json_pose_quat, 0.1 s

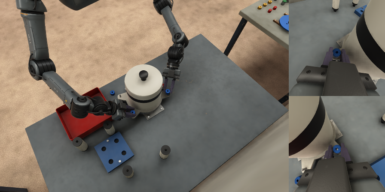R 558 -164 80, 32 63 -71, 89 -45 0, 26. L 578 75 79, 48 -62 -61, -79 -61 0, 27. Base. Camera 913 -360 994, -38 30 -88, 63 78 -1
{"right": {"position": [0.558, -0.164, 0.080], "rotation": [0.200, -0.787, -0.486, -0.324], "gripper": 0.026}, "left": {"position": [0.578, 0.075, 0.079], "rotation": [0.192, 0.806, -0.397, 0.395], "gripper": 0.027}, "base": [0.000, 0.000, 0.000]}

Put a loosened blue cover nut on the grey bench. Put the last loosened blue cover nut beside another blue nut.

{"right": {"position": [0.564, -0.166, 0.104], "rotation": [0.193, -0.795, -0.472, -0.329], "gripper": 0.000}, "left": {"position": [0.571, 0.080, 0.100], "rotation": [0.195, 0.803, -0.402, 0.394], "gripper": 0.000}}
